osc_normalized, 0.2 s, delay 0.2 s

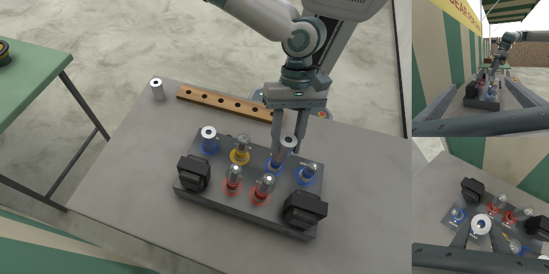R 702 4 181, 41 21 -89, 47 -88 0, 42. L 660 340 253, 32 -94 -7, -94 -33 11, 128. Base. Camera 1045 -39 701, -47 -25 -85, -44 90 -2

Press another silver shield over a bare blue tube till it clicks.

[0.002, 0.005, -0.092, 0.000, 0.000, 0.000, 0.51, 0.000, 0.000, 0.000, 0.000, 0.000, 0.000, -1.00, 0.000, 0.000, 0.000]
